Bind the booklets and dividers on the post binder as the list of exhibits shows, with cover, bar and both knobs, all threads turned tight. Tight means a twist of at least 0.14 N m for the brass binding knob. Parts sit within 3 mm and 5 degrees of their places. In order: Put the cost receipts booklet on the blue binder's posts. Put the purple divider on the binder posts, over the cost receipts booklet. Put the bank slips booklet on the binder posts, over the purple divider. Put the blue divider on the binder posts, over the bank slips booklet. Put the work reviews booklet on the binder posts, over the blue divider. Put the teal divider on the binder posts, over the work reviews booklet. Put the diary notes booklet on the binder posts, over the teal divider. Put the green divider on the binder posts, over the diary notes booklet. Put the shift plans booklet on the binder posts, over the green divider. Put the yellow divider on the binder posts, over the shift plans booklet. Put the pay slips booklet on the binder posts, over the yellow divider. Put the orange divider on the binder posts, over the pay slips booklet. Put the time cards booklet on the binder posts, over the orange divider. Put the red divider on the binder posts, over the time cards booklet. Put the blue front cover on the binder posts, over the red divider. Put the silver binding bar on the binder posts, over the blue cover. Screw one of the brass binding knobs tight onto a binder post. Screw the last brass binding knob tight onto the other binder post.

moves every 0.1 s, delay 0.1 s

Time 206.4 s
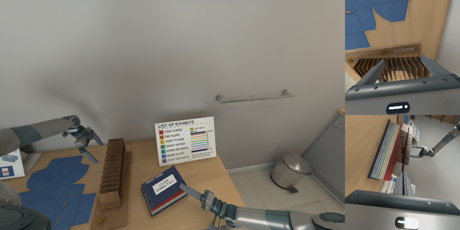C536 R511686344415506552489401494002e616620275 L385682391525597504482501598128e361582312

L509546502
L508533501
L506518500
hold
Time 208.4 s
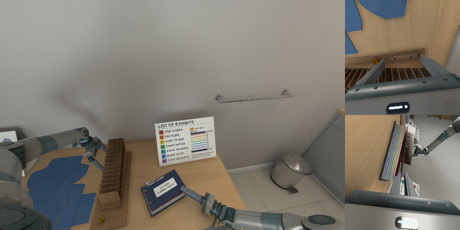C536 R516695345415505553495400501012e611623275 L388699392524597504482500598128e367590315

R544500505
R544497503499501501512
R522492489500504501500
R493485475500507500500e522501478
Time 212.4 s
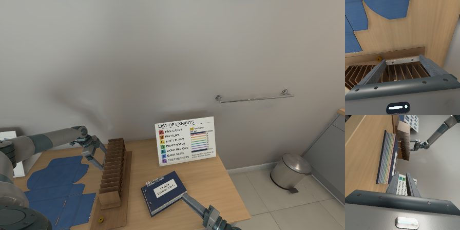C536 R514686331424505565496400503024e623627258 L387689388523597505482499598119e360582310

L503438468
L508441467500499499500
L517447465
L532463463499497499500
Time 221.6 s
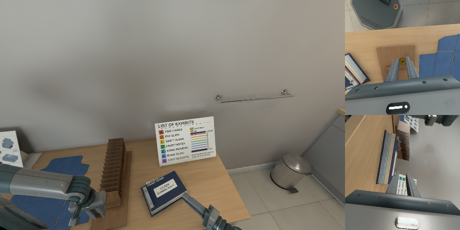C536 R514686332424505565496400503024e623627259 L415693314500600500405500470023e350575296

L536490510500476500500
L536491510500476500500e514532510
L537491510500477500500
L536491510500477500500
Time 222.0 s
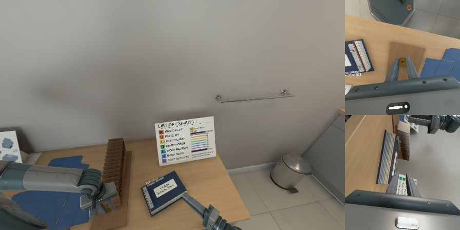C536 R514686332424505565496400503024e623627258 L429689318500600500418500442023e354586299

L537492510500477500500
L536492511501477500500
L535492512501477500500
L532492515501477500500
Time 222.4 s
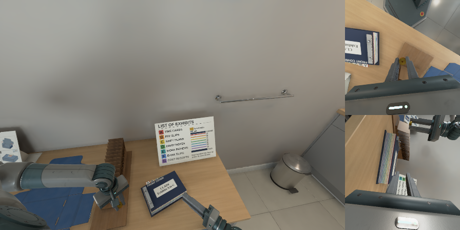C536 R514686332424505565496400503024e623627258 L439687321500600500435500424023e361598303

L530492519500476500500
L527493523500476500500
L525493526500476500500
L523493528501477500500
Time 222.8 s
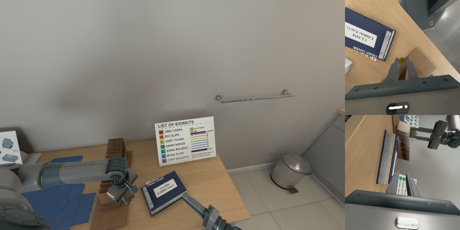C536 R514686332424505565496400503024e623627258 L449685328500600500459500409023e369607307

L523493529501477500500e526518516
L521497528501478500500
L519503526500479500500
L514512517500485500500
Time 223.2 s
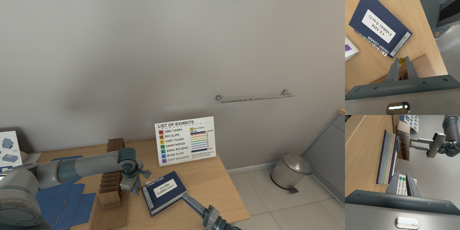C536 R514686332424505565496400503024e623627258 L457683339500600500485500401023e378614311

L508518509501490500500
L503517503
L501513500
L500507499
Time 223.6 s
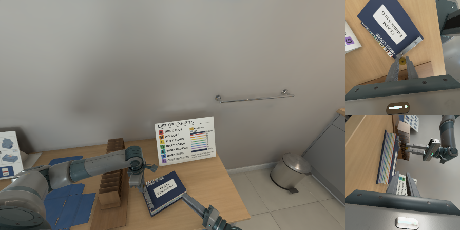C536 R514686332424505565496400503024e622627258 L460689342500600500497500400023e381618311

L500504499500500500500
hold
hold
hold
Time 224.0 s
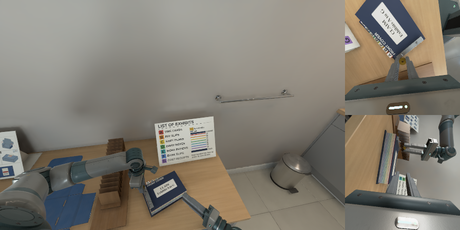C536 R514686332424505565496400503024e622627258 L459691343500600500497500400023e381618311

L506499498
L511499498
L513501498
L510502498
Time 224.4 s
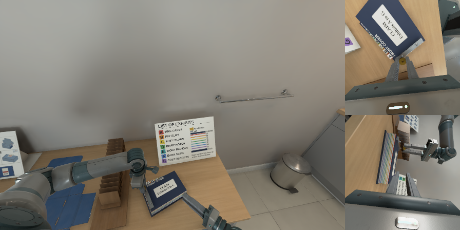C536 R514686332424505565496400503024e622627258 L463691342500600500497500400023e383620311

L505503498
L502503498
L501504499
L500504499
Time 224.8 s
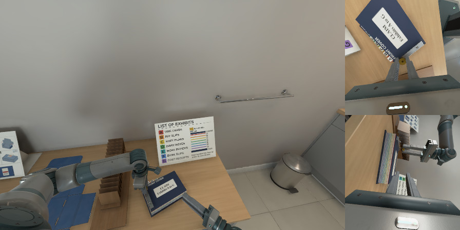C536 R514686332424505565496400503024e622627258 L463692342500600500497500400023e384621311

L500505499
L500504499
L501504499
L501504499
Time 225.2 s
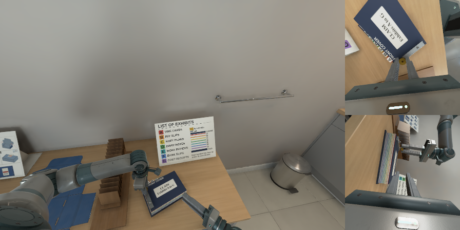C536 R514686332424505565496400503024e622627258 L463694342500600500497500400023e385622311

hold
hold
hold
hold
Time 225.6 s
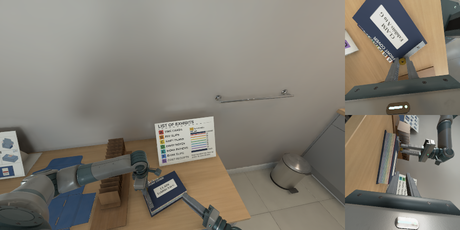C536 R514686332424505565496400503024e623627258 L463695342500600500497500400023e385622310

hold
L501499499500522500500
L501499499500545500500
L501499499500562500500e497480518
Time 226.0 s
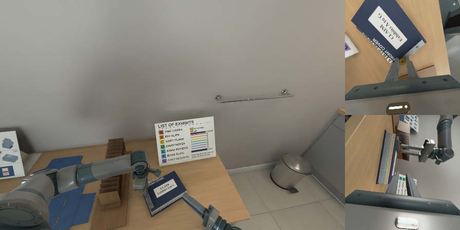C536 R514686332424505565496400503024e623627258 L463695342500600500476500403023e385620312

L501499499500567500500
L502499499500567500500
L502499499500567500500
L502499499500567500500
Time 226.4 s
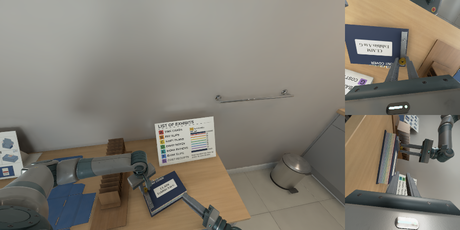C536 R514686332424505565496400503024e623627258 L463695342500600500414500449023e384614318

L502499499500568500500
L502499499500568500500e502484515
L502499499500568500500
L502499500500567500500
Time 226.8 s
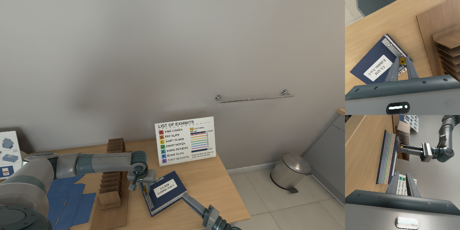C536 R514686332424505565496400503024e623627258 L463695342500600500407500536023e383608322

L502499500500567500500
L503499499500567500500
L503499499500568500500
L503499499500568500500e504485513
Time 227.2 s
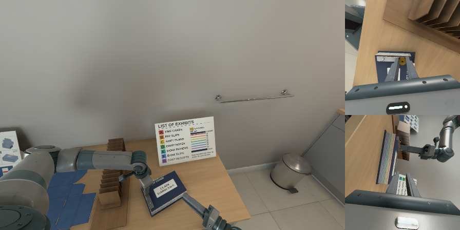C536 R514686332424505565496400503024e623627258 L463695342499600500452500588023e384604326

L503499499500568499500
L503499499500567499500
L503499499500567499500
L503499499500567500500
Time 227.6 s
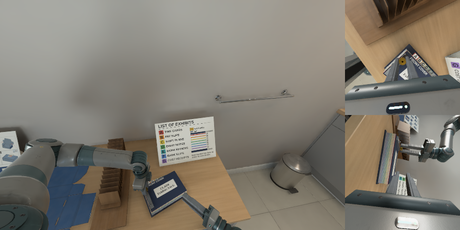C536 R514686332424505565496400503024e623627258 L463696342500600500530500595023e385599329

L503499498500568500500
L503499498500568500500
L503499498500568499500e506485512
L503499498500567499500
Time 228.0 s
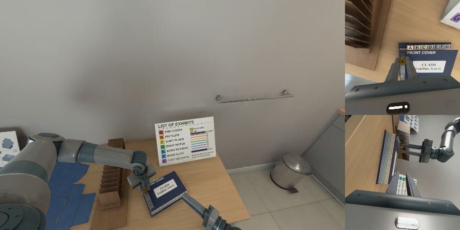C536 R514686332424505565496400503024e623627258 L463696342500600500590500544023e386595333

L503499498500567500500
L503499498500568500500
L502499498499568500500
L502498498499568500500
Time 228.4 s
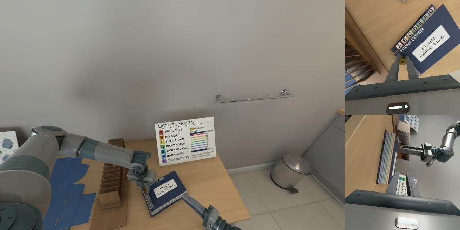C536 R514686332424505565496400503024e623627258 L463696342500600500594500466023e388590336

L502498498500564500500
L502498498500545500500
hold
L502498498500507500500
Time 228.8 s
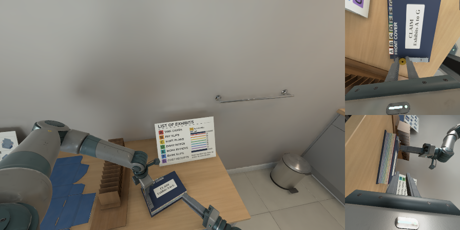C536 R514686331424505565496400503024e622627258 L463696342500600500560500420023e389587338

hold
hold
L502498498500500500511
hold
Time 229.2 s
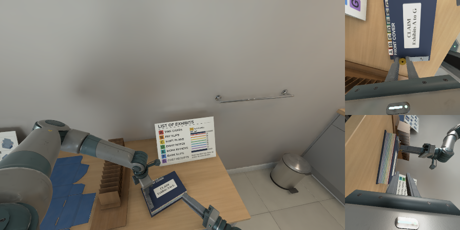C536 R514686331424505565496400503024e623627258 L463696342500600500558500419023e389587338

hold
L500499499
L500499499500496500500
L500500499500478500500
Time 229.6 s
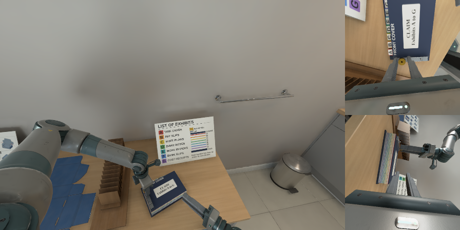C536 R514686332424505565496400503024e622627258 L464695342500600500559500419034e389587339

L500499499500457500500
L500499499500441500500e495510493
L500499499500435500500
L500499499500434500500
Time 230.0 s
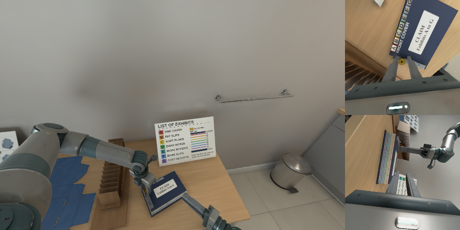C536 R514686332424505565496400503024e622627258 L463695342500600500594500465034e388590336

L500499499500434500500
L500499499500435500500
L500500499501435500500
L500500499501435500500
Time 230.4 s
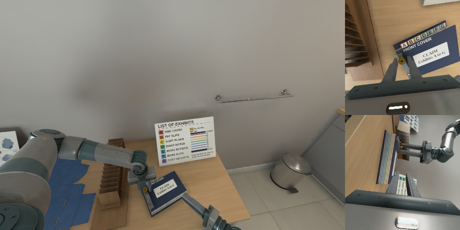C536 R514686332424505565496400503024e622627258 L463695342500600500591500542034e386594333

L500499499500434501500e498512493
L501499499500434500500
L501499499500434500500
L501499498500434500500
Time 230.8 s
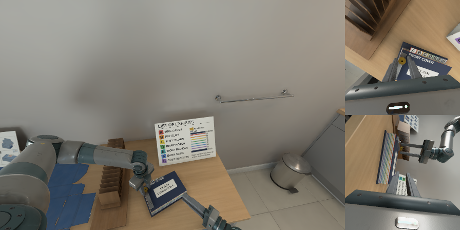C536 R514686332424505565496400503024e622627258 L464695342500600500535500594034e385599330

L500499498500434500500
L500499499500434500500e500512492
L500499499500435501500
L501499499500435501500
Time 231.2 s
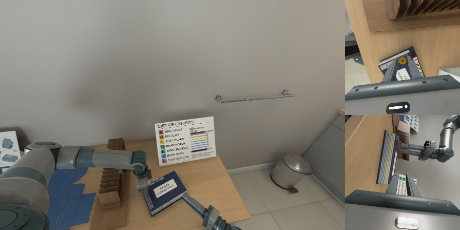C536 R514686332424505565496400503024e623627258 L463695342500600500458500591034e384603326

L501499499500435500500
L500499499500434500500
L500499499500434500500
L500499498500434500500e501513490
